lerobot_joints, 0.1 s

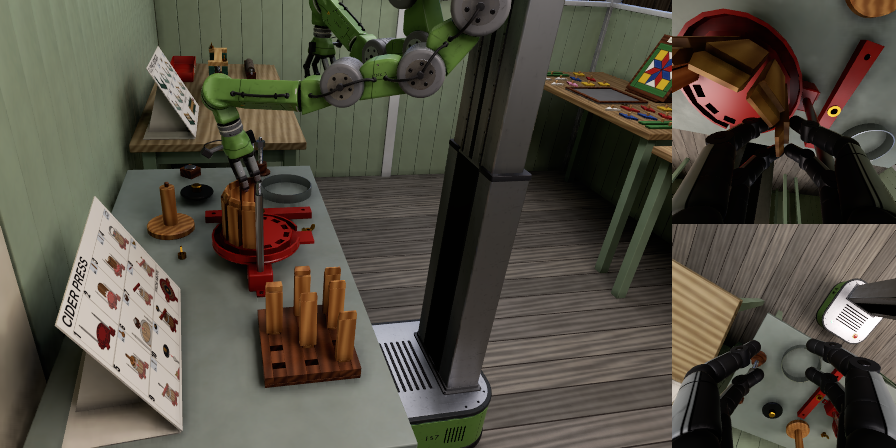R joints 62 -27 89 55 106 163 -78, 258 -532 332, 0 0 -100, -53 85 0, 50, tips 18 -33 147, 18 33 147, -18 33 146, -18 -32 146. L joints -24 35 29 23 148 122 -94, 530 -48 187, -27 -6 -96, 24 -97 0, 13, tips 19 13 146, 18 -16 146, -18 -6 147, -18 9 147. Torso joints 823. Base. Camera 591 1223 765, -20 -85 -48, -98 20 6
{"right_j1.pos": 62.0, "right_j2.pos": -26.9, "right_j3.pos": 89.5, "right_j4.pos": 55.3, "right_j5.pos": 106.3, "right_j6.pos": 163.3, "right_j7.pos": -77.8, "right_grip.pos": 40, "right_thumb_x.pos": 18.4, "right_thumb_y.pos": -33.1, "right_thumb_z.pos": 146.6, "right_index_x.pos": 18.4, "right_index_y.pos": 32.9, "right_index_z.pos": 146.8, "right_middle_x.pos": -18.4, "right_middle_y.pos": 33.0, "right_middle_z.pos": 146.4, "right_ring_x.pos": -18.4, "right_ring_y.pos": -32.5, "right_ring_z.pos": 146.3, "left_j1.pos": -23.9, "left_j2.pos": 34.5, "left_j3.pos": 28.8, "left_j4.pos": 22.6, "left_j5.pos": 147.6, "left_j6.pos": 122.1, "left_j7.pos": -94.2, "left_grip.pos": 10, "left_thumb_x.pos": 18.6, "left_thumb_y.pos": 12.5, "left_thumb_z.pos": 146.1, "left_index_x.pos": 18.4, "left_index_y.pos": -16.2, "left_index_z.pos": 146.5, "left_middle_x.pos": -18.4, "left_middle_y.pos": -6.1, "left_middle_z.pos": 146.7, "left_ring_x.pos": -18.4, "left_ring_y.pos": 8.6, "left_ring_z.pos": 146.6, "t1.pos": 823.0, "forward.pos": 0.0, "left.pos": 0.0, "turn_left.pos": 0.0}

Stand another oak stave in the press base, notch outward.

{"right_j1.pos": 62.1, "right_j2.pos": -27.0, "right_j3.pos": 89.5, "right_j4.pos": 55.3, "right_j5.pos": 106.3, "right_j6.pos": 163.3, "right_j7.pos": -77.8, "right_grip.pos": 40, "right_thumb_x.pos": 18.4, "right_thumb_y.pos": -33.1, "right_thumb_z.pos": 146.6, "right_index_x.pos": 18.4, "right_index_y.pos": 33.3, "right_index_z.pos": 146.7, "right_middle_x.pos": -18.4, "right_middle_y.pos": 33.4, "right_middle_z.pos": 146.4, "right_ring_x.pos": -18.4, "right_ring_y.pos": -32.4, "right_ring_z.pos": 146.2, "left_j1.pos": -23.8, "left_j2.pos": 33.9, "left_j3.pos": 30.8, "left_j4.pos": 22.5, "left_j5.pos": 146.5, "left_j6.pos": 124.0, "left_j7.pos": -95.2, "left_grip.pos": 14, "left_thumb_x.pos": 18.6, "left_thumb_y.pos": 16.6, "left_thumb_z.pos": 145.5, "left_index_x.pos": 18.4, "left_index_y.pos": -19.7, "left_index_z.pos": 145.9, "left_middle_x.pos": -18.4, "left_middle_y.pos": -11.6, "left_middle_z.pos": 146.2, "left_ring_x.pos": -18.4, "left_ring_y.pos": 13.6, "left_ring_z.pos": 146.0, "t1.pos": 823.1, "forward.pos": -0.1, "left.pos": -0.1, "turn_left.pos": 0.0}
